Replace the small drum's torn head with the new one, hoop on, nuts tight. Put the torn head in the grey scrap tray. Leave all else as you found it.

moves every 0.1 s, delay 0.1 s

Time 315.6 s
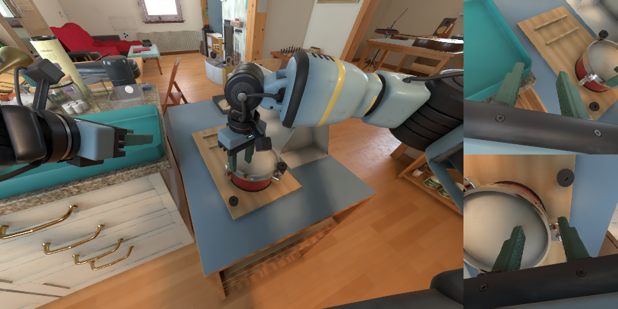C544 R502584324500600501428500431044e578529305 L447552322526557578595500469043e365521241 E492544

R491515471499457500500e495509502
R493525477499472500500e494514503
R495529485500487500500
R497527492
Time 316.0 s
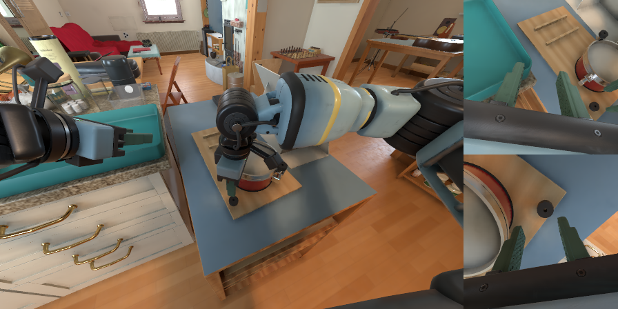C544 R498592312500600500474500403044e576532306 L447552321526557578595500469043e365520241 E492544

R499520498500499500500 L500500500
R500511500
R500505500
hold
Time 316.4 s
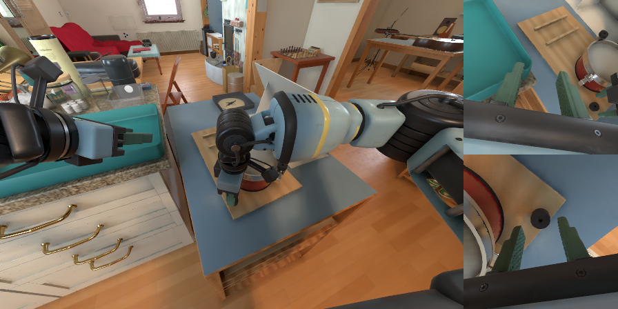C544 R498599311500600500477500403044e575537306 L447552321526557578595500469043e365520241 E492544

hold
hold
R501508500
R501516500
R501518501
